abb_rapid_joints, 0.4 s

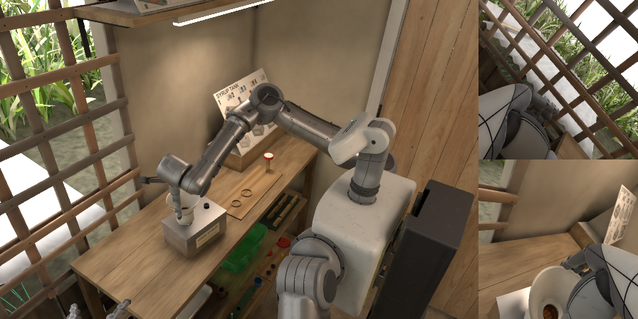R joints 119 12 -93 91 99 -99 152, 567 137 993, 1 1 -100, 57 -82 -1, 104, tips 8 -15 131, 26 114 134, 8 102 136, -11 105 132. L joints -25 43 43 135 72 -49 84, 448 516 986, 66 -72 -21, -70 -70 16, 104, tips 9 10 133, 25 -112 135, 7 -113 135, -11 -113 131. Torso joints 622. Base. Camera -96 691 1728, 51 -66 -56, -79 -61 1
T_ROB_R: MoveAbsJ [118.9,12.1,-93.1,91.3,98.7,-98.7,152.2], vmax, fine, tool0;
T_ROB_R: g_MoveTo 103.7;
T_ROB_R: Set_thumb [8.1,-15.2,131.2];
T_ROB_R: Set_index [26.2,114.1,134.2];
T_ROB_R: Set_middle [7.7,102.3,136.0];
T_ROB_R: Set_ring [-10.7,104.7,131.8];
T_ROB_L: MoveAbsJ [-25.4,43.3,42.7,135.4,71.9,-49.4,83.7], vmax, fine, tool0;
T_ROB_L: g_MoveTo 103.7;
T_ROB_L: Set_thumb [8.8,9.9,133.1];
T_ROB_L: Set_index [24.9,-112.5,134.8];
T_ROB_L: Set_middle [6.5,-112.5,135.3];
T_ROB_L: Set_ring [-11.4,-113.2,131.3];
Set_torso [621.5];
Set_base [0.0,0.0,0.0];

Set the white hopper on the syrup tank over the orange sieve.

T_ROB_R: MoveAbsJ [118.9,12.1,-93.1,91.4,98.6,-98.7,152.2], vmax, fine, tool0;
T_ROB_R: Set_thumb [7.0,-24.7,124.9];
T_ROB_R: Set_index [23.9,128.6,124.3];
T_ROB_R: Set_middle [6.7,122.0,129.8];
T_ROB_R: Set_ring [-10.8,121.1,126.4];
T_ROB_L: MoveAbsJ [-25.5,43.2,42.8,135.4,72.0,-49.4,83.7], vmax, fine, tool0;
Set_base [0.1,0.2,0.0];
